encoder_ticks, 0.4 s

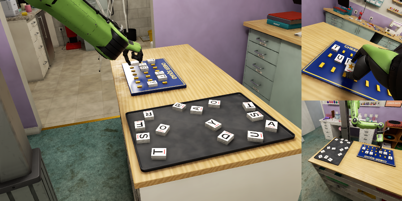R joints 7 41 82 -83 103, 453 -563 949, 25 -9 -97, -20 -98 4, 21, tips 15 23 124, 16 72 125, 6 45 63, -10 43 56. Torso joints 852. Base. Camera -628 -237 1344, 82 -30 -48, -38 -92 -7
2129,2520,2981,1104,3223,21,15,23,124,16,72,125,6,45,63,-10,43,56,852,0,0,2048

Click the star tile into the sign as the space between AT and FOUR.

2127,2521,2979,1108,3224,6,16,40,120,17,55,121,6,45,63,-10,42,57,852,0,0,2070
